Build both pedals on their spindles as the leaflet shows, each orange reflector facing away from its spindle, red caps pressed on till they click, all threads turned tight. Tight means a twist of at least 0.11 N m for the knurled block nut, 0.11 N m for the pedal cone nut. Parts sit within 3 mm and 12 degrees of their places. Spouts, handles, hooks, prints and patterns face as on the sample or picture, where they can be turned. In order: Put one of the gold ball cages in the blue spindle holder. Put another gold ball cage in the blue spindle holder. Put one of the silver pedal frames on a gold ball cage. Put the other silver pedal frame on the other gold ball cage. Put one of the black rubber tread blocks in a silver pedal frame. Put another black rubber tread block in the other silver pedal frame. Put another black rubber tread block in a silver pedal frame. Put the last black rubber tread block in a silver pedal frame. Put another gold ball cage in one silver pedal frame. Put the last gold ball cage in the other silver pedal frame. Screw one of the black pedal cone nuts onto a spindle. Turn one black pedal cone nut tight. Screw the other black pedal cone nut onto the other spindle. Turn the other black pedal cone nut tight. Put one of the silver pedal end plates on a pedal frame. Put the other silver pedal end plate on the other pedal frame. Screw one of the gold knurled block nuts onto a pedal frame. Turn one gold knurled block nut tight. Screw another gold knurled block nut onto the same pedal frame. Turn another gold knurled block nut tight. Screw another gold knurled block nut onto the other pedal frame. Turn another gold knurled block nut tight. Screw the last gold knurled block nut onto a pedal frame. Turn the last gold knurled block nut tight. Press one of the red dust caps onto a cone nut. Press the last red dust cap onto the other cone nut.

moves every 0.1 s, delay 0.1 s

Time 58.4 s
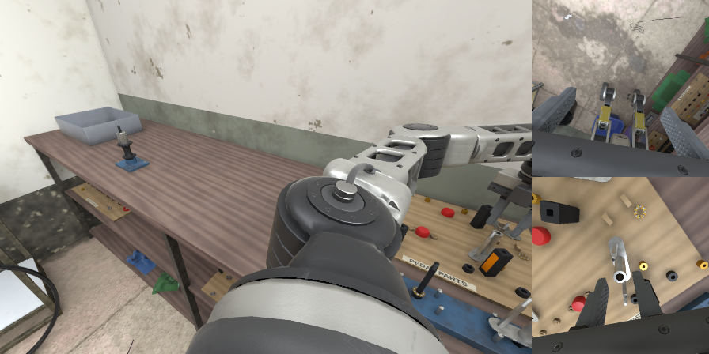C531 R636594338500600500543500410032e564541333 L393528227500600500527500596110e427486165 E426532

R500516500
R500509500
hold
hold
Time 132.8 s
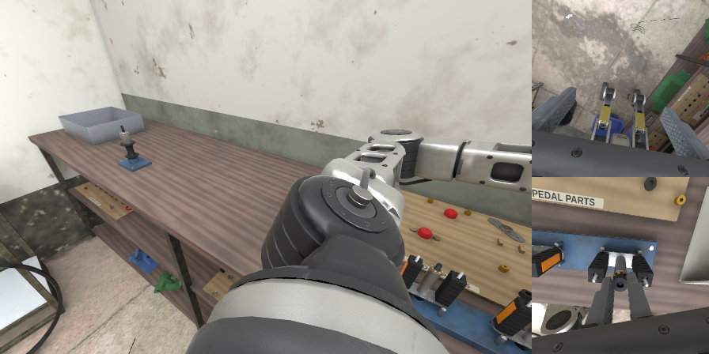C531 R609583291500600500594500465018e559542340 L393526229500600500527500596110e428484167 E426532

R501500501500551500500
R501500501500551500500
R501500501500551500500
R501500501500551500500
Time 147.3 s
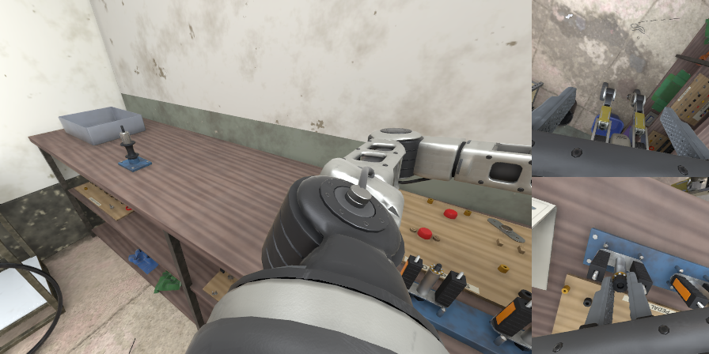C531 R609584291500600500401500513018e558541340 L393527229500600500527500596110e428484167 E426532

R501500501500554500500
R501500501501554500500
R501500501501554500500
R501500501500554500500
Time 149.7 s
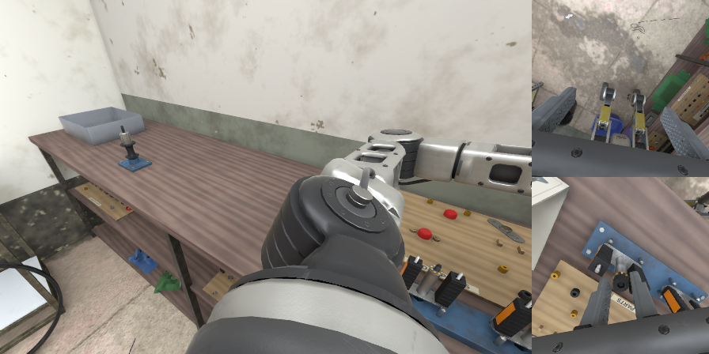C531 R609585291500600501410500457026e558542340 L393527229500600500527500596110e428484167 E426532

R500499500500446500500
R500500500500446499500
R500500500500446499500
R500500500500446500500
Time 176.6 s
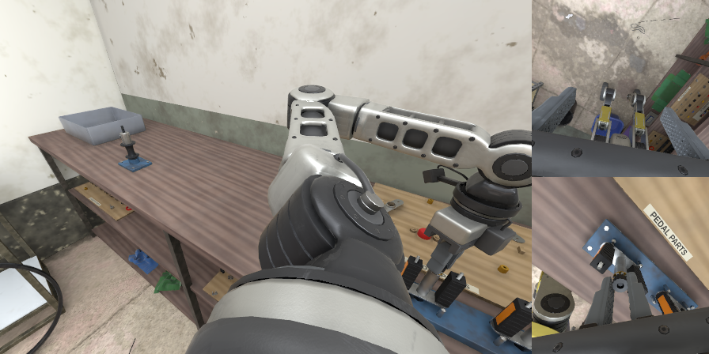C531 R578584311499600500593500538018e521526356 L394527229500600500527500596110e428484167 E426532

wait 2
R501500500500523499490
R501500500500546499500
R501500500500554500500
R501500500500554500500
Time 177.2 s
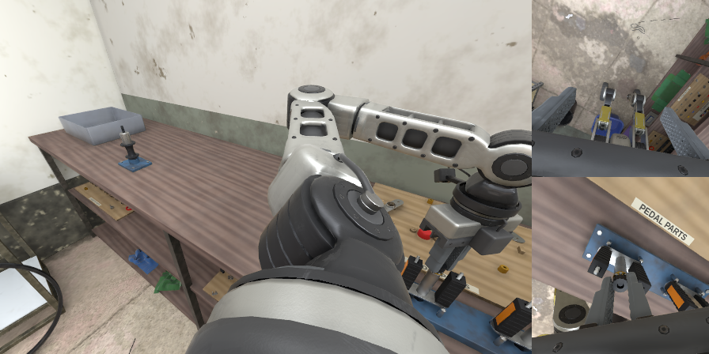C531 R578584311500600500600500494018e521526356 L394527229500600500527500596110e428484167 E426532

R500500500500554500500
R500500500500554500500
R500500500500554500500
R500500500500554500500
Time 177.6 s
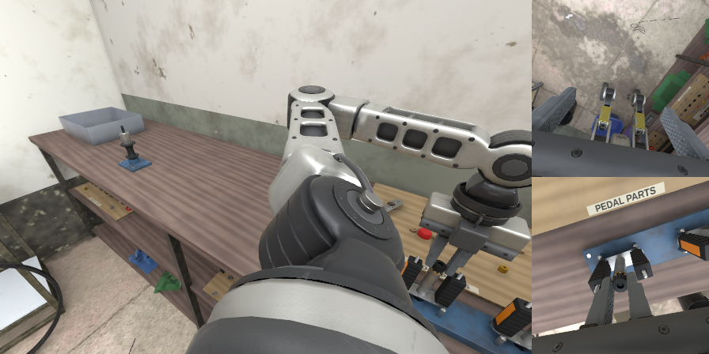C531 R578584311500600501564500423018e521526356 L394527229500600500527500596110e428484167 E426532

R500500500500554500500
R500500501500554500500
R500500501500554501500
R500500501500554501500
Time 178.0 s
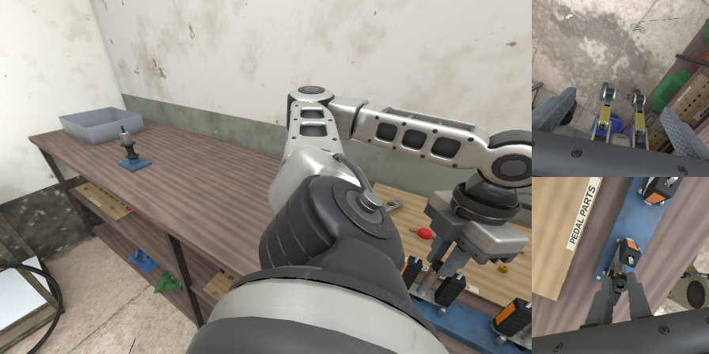C531 R578584311500600500486500401018e521526356 L393527229500600500527500596110e428484167 E426532

R500500501500554500500
R500500501500554500500
R500500501500554500500
R500500501500554500500
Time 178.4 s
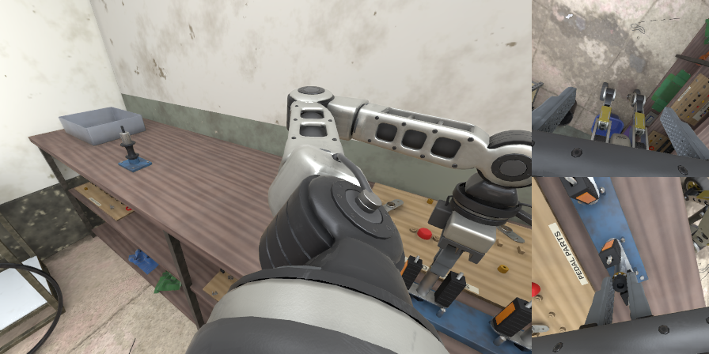C531 R578584311500600500418500443018e521526356 L393527229500600500527500596110e428484167 E426532

R500500501500554501500
R500500501501554501500
R500500501500554500500
R500500501500554500500
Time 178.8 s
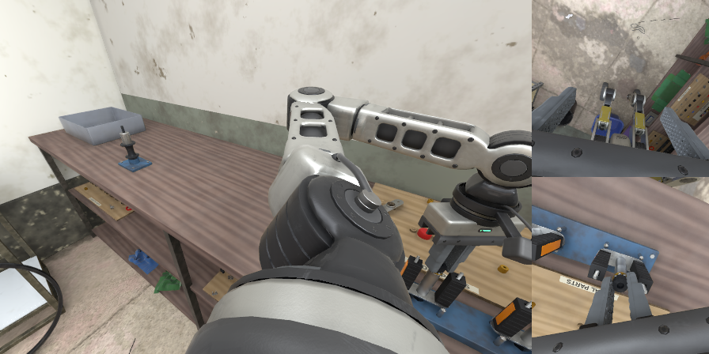C531 R578584311500600500402500521018e521527356 L394527229500600500527500596110e428484167 E426532

R501500501501554500500
R501500501501554500500
R501500501500554500500
R501500501500554500500
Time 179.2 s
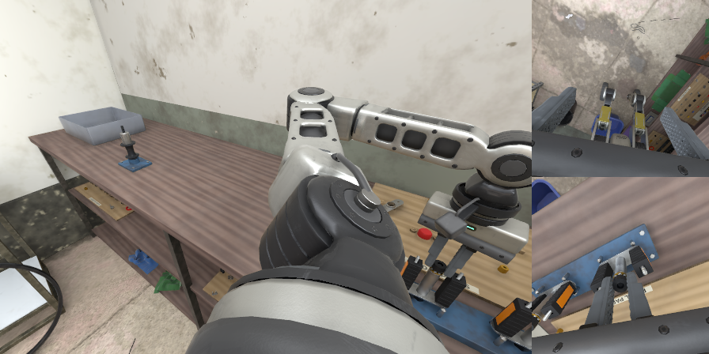C531 R578584311500600500441500581018e521527356 L393527229500600500527500596110e428484167 E426532

R501500501501554500500
R501500501501550500510
R501500501500531500508
R501500500500511500500
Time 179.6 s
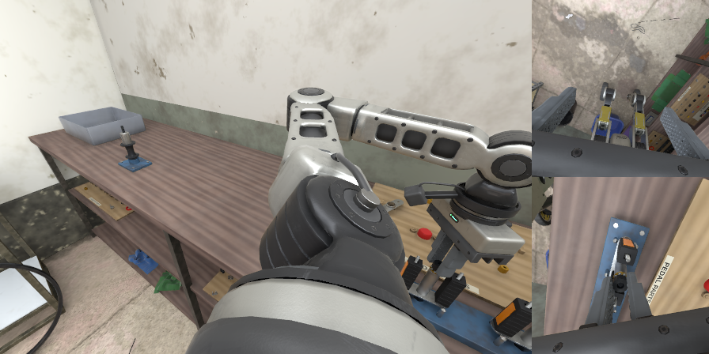C531 R578584311500600500517500599028e521527356 L394527229500600500527500596110e428484167 E426532

R500500500
R500500500501496500500
R500500500500477500500
R500500500500457500500
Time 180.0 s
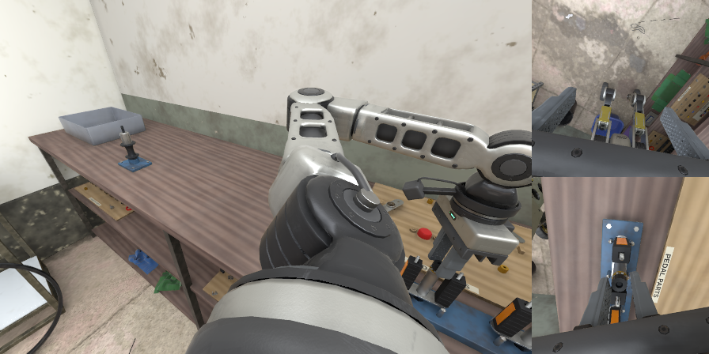C531 R578584311500600500519500598026e521527356 L393527229500600500527500596110e428484167 E426532

R500500500500447500500
R500500500500446500500
R500500500500446500500
R500500500500446500500
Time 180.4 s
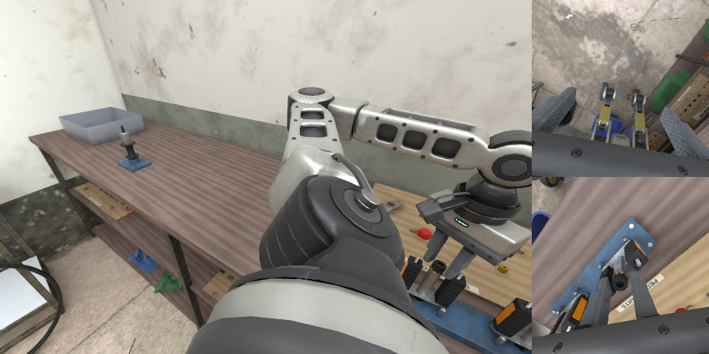C531 R578584311500600500453500588026e521527356 L394527229500600500527500596110e428484167 E426532

R500500500500446500500
R500500500500446500500
R500500500500446500500
R500500500500446499500
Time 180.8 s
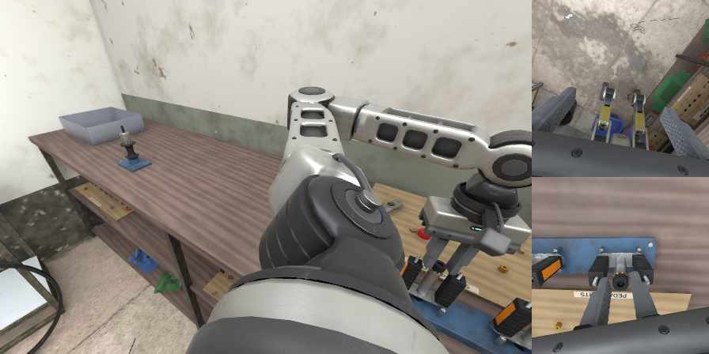C531 R578584311500600500403500525026e521527356 L393527229500600500527500596110e428484167 E426532

R500500500500446499500e499502500
R500500500500446500500
R500500500500446500500
R500500500500446500500
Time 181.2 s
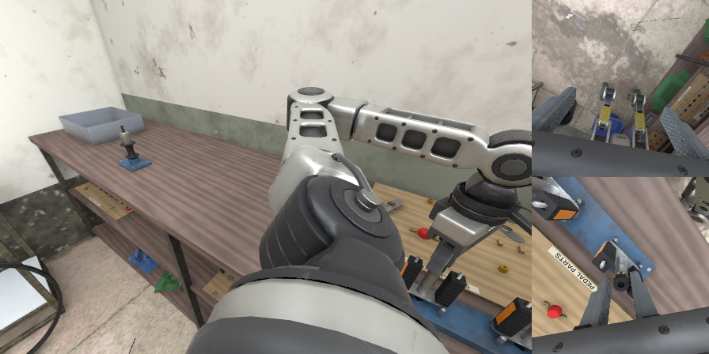C531 R578584311500600500416500446026e521527356 L393527229500600500527500596110e428484167 E426532

R500500500500446500500
R500500500500446500500
R500500500500446500500
R500500500500446500500
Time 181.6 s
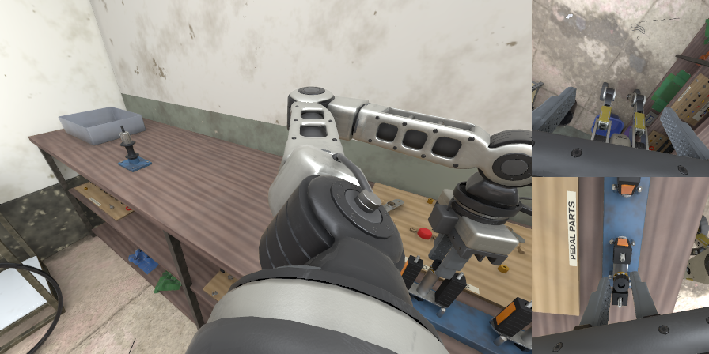C531 R578584311500600500482500402026e521527356 L394527229500600500527500596110e428484167 E426532

R500500500500446500500
R500500500500446500500
R500500500500446500500
R500500500500446500500
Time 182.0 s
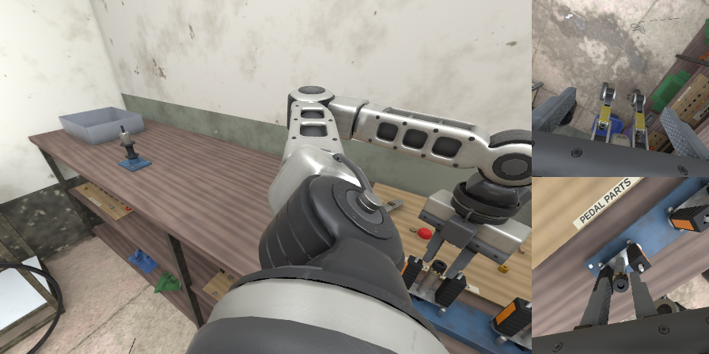C531 R578584311500600500568500427026e521526356 L394527229500600500527500596110e428484167 E426532

R500500500501446500500
R500500500501446500500
R500500500500446499500
R500500500500450499500
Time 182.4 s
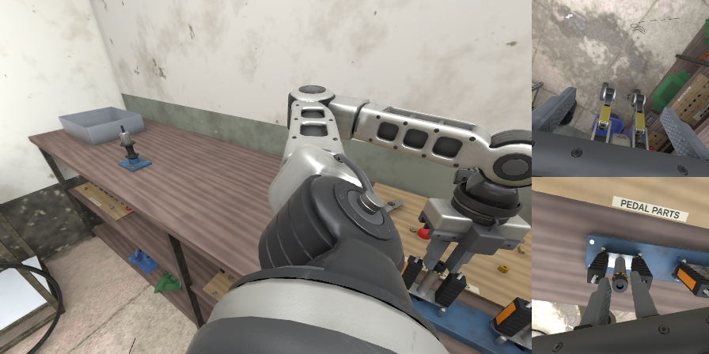C531 R578584311500600500600500490026e521526356 L394527229500600500527500596110e428484167 E426532

R499500500500469500500
hold
R500500500500498500500
R500500500500500500485
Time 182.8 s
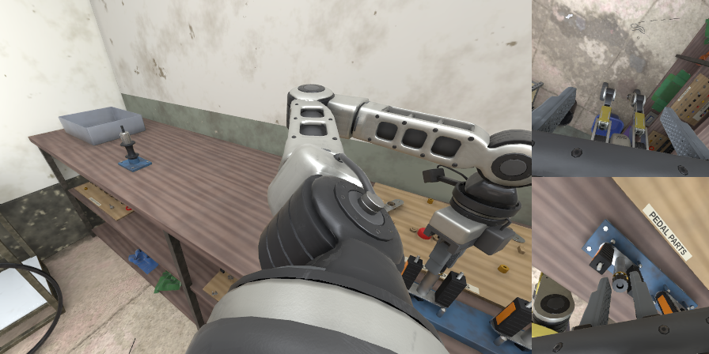C531 R578584312500600500593500538026e521526356 L394527229500600500527500596110e428484167 E426532

hold
hold
hold
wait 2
R501500500500523500500
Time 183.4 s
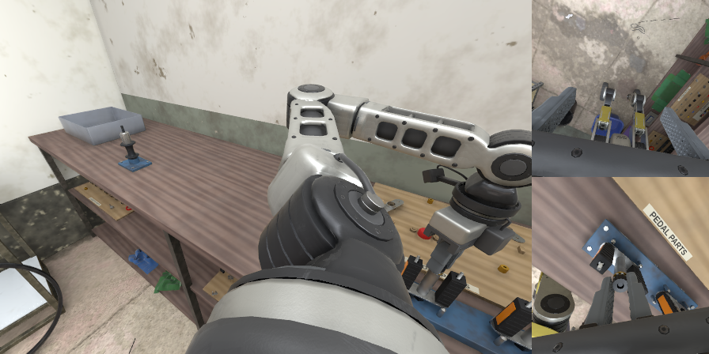C531 R578584311500600500593500538018e521526356 L393527229500600500527500596110e428484167 E426532

R501500500500546500500
R501500500500553500500
R500500500500554500500
R500500500500554500500
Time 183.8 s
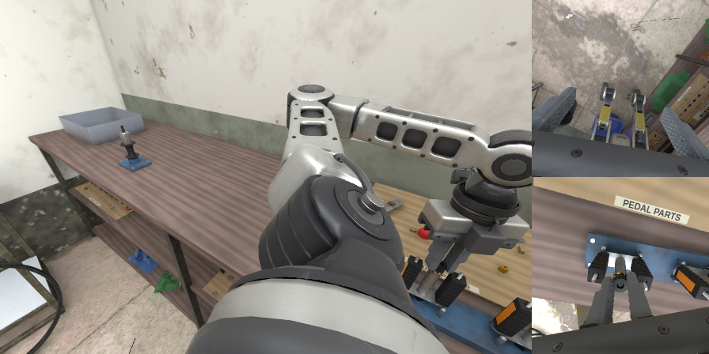C531 R578584311500600500597500474018e521526356 L394527229500600500527500596110e428484167 E426532

R500500500500554501500
R500500500500554501500
R500501500500554500500
R500500500500554500500
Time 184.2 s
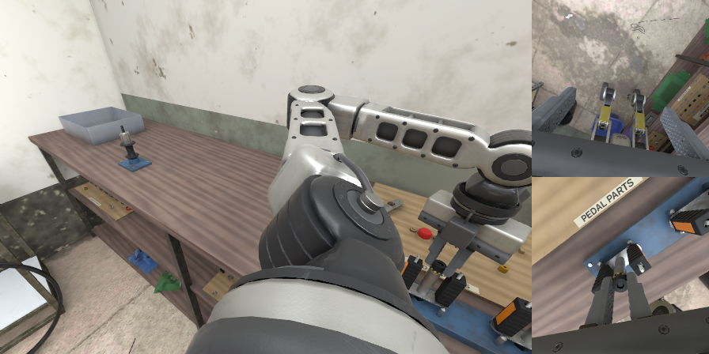C531 R578584311500600500546500411018e521526356 L394527229500600500527500596110e428484167 E426532

R500500500500554500500
R500500501500554500500
R500500501500554500500
R500500501501554500500
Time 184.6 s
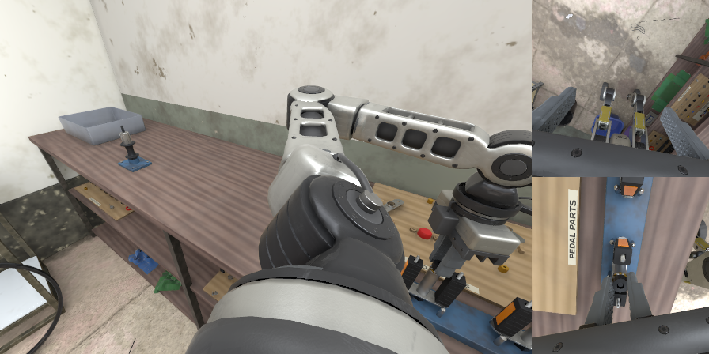C531 R578584311500600500457500410018e521526356 L393527229500600500527500596110e428484167 E426532

R500501501501554500500
R500500501500554500500
R500500501500554500500
R500500502501554500500
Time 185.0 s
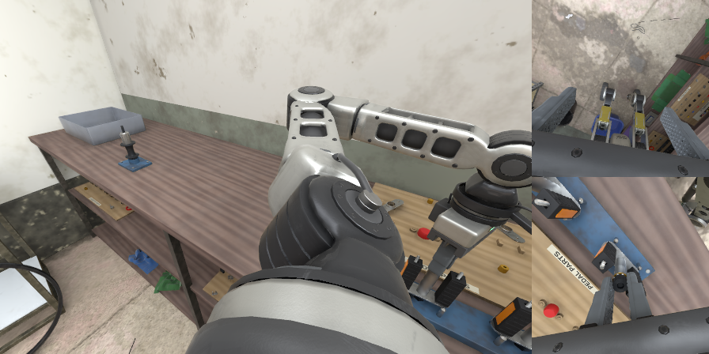C531 R578584311500600500404500470018e521526356 L394527229500600500527500596110e428484167 E426532

R500500502501554500500
R500500502500554500500
R501501502500554500500
R501500502501554500500
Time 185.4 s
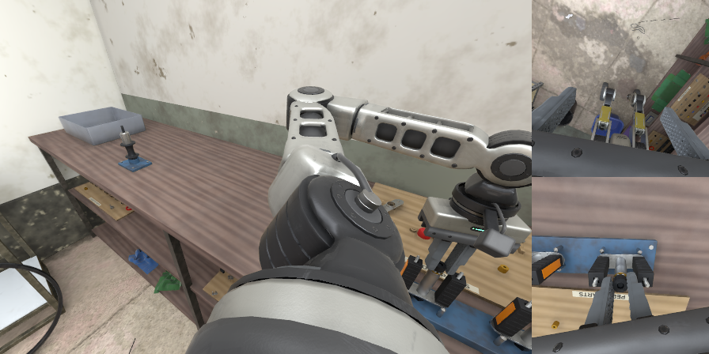C531 R578584311500600499409500541018e521526356 L393527229500600500527500596110e428484167 E426532

R501500502501554500500
R501500501500554500500
R501500501500554500500
R501500501501554499500
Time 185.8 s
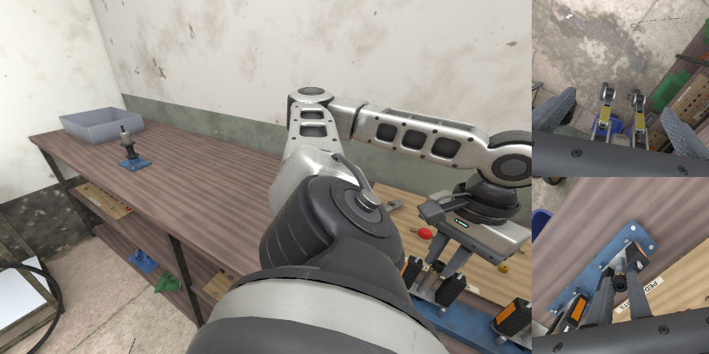C531 R578584311499600500468500595018e521527356 L394527229500600500527500596110e428484167 E426532

R501501501500550499510
R501500501500531500508
hold
hold
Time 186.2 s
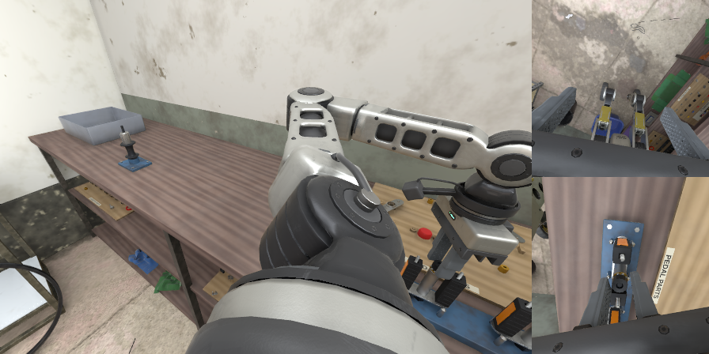C531 R578584312500600500526500597026e521527356 L394527229500600500527500596110e428484167 E426532

R500500500500496500500
R500500500500477500500
R500501500500457500500
R500500500500448500500
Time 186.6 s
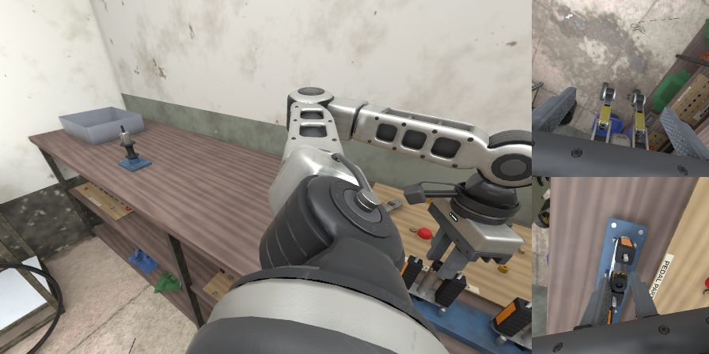C531 R578584311500600500502500600026e521527356 L394527229500600500527500596110e428484167 E426532

R500500500500446500500
R500500500500446500500
R500500500500446500500
R500500500500446500500
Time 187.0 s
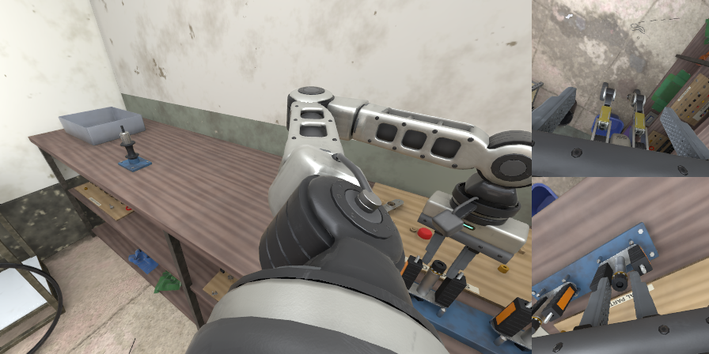C531 R578584311500600500422500562026e521526356 L394527229500600500527500596110e428484167 E426532

R500500500500446500500
R500500500500446500500
R500500500500446500500
R500500500500446500500
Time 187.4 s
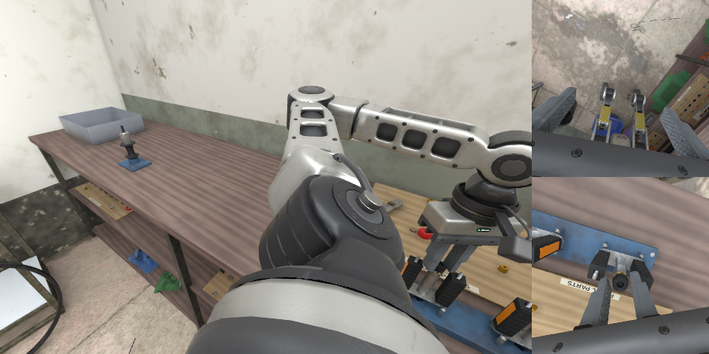C531 R578584312500600500400500495026e521526356 L393527229500600500527500596110e428484167 E426532

R500500500500446500500
R500500500500446500500e499503501
R500500500501446500500
R500500500501446500500
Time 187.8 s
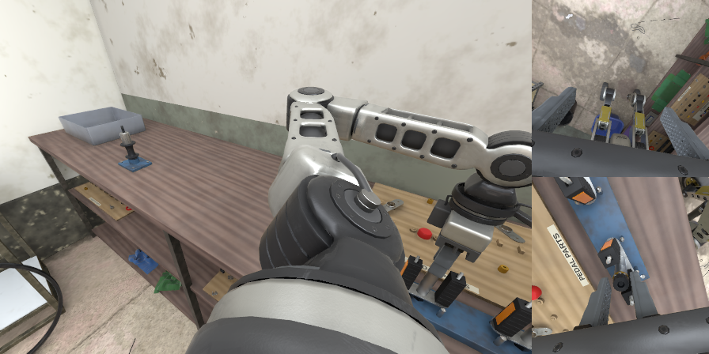C531 R578584312500600500444500417026e521527356 L393527229500600500527500596110e428484167 E426532

R500500500500446500500
R500500500500446499500
R500500500500446499500
R500500500500446500500
